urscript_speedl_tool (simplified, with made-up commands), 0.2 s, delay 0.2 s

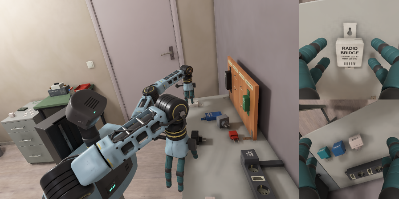R 5 463 428, 0 100 0, 51 0 86, 112, tips 19 -66 131, 19 66 131, -19 66 131, -19 -66 131. L 160 632 1197, 0 100 0, 28 0 96, 67, tips 18 41 131, 19 -42 131, -19 -42 131, -19 41 131. Base. Camera 688, -9 43 90, 98 21 0

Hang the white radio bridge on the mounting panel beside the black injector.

right: speedl(in_tool([0.000, 0.000, 0.000, 0.00, 0.00, 0.00]), a=5)
right: rq_move(0)
right: set_thumb([0.000, 0.000, 0.000])
right: set_index([0.000, 0.000, 0.000])
right: set_middle([0.000, 0.000, 0.000])
right: set_ring([0.000, 0.000, 0.000])
left: speedl(in_tool([0.000, 0.000, -0.002, 0.00, 0.00, 0.00]), a=5)
left: rq_move(102)
left: set_thumb([0.000, 0.000, 0.000])
left: set_index([0.000, 0.000, 0.000])
left: set_middle([0.000, 0.000, 0.000])
left: set_ring([0.000, 0.000, 0.000])
set_base([0.000, 0.000, 0.00])
